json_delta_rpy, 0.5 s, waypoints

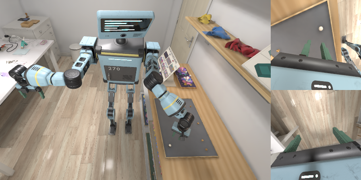R 376 -580 227, 0 0 -100, 0 100 0, 110. L 576 425 98, 0 0 -100, -50 -86 0, 34. Base. Camera 1035 61 969, -72 6 -69, 1 100 8

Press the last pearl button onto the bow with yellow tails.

{"right": {"position": {"x": 0.0, "y": 0.1, "z": 0.1}}, "left": {"position": {"x": 27.1, "y": -26.2, "z": -44.5}, "rotation": {"roll": 0.0, "pitch": -0.2, "yaw": 0.1}}}
